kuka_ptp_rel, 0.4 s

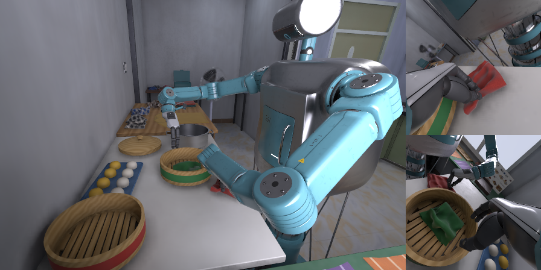R joints 70 52 -66 88 110 -74 -69, 479 -224 922, 0 5 -100, -10 99 5, 58, tips 15 10 124, 21 83 126, 4 83 125. L joints 62 24 -89 101 91 -56 -58, 298 -22 809, -5 -8 -100, 55 83 -10, 0, tips 16 -38 126, 21 -50 126, 4 -48 126. Torso joints 304. Base. Camera 510 601 1274, -18 -92 -36, -98 18 3

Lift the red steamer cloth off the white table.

R: GRIP(58.6)
L: PTP_REL {A1 3.05, A2 0.61, A3 1.45, A4 4.75, A5 -0.07, A6 -2.23, A7 5.38}
